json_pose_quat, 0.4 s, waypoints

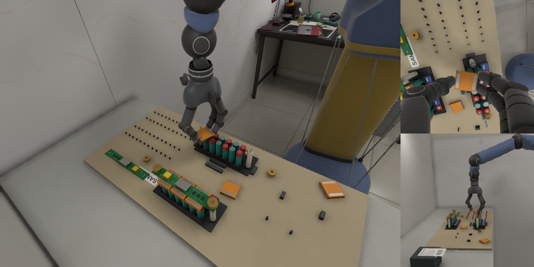R 742 -535 120, 0 0 -100, -91 41 1, 46, tips 0 -37 177, 15 33 178, -15 31 178. Base. Camera 1147 -312 529, -64 -37 -67, -46 88 -5
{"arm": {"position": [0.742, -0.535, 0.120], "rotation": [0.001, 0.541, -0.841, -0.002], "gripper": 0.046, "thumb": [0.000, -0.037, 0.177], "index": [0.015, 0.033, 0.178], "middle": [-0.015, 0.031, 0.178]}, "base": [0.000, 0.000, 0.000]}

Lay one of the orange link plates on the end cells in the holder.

{"arm": {"position": [0.726, -0.527, 0.118], "rotation": [0.003, 0.642, -0.767, -0.004], "gripper": 0.032, "thumb": [0.000, -0.032, 0.176], "index": [0.015, 0.030, 0.177], "middle": [-0.015, 0.028, 0.177]}}
